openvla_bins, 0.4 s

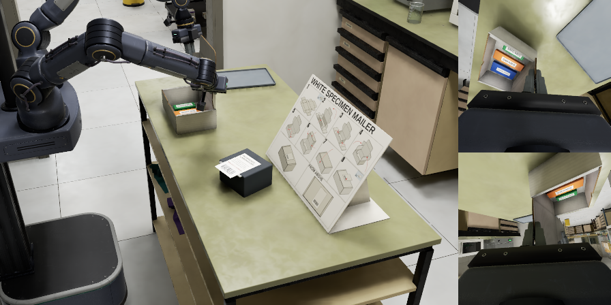R -53 -208 1748, 10 12 99, -99 -11 11, 2. L -141 -353 1972, 16 92 36, 67 -37 65, 2. Base. Camera 1740, 0 -85 -53

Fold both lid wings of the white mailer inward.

110 123 136 123 226 189 1 121 136 115 132 33 70 1 128 128 128
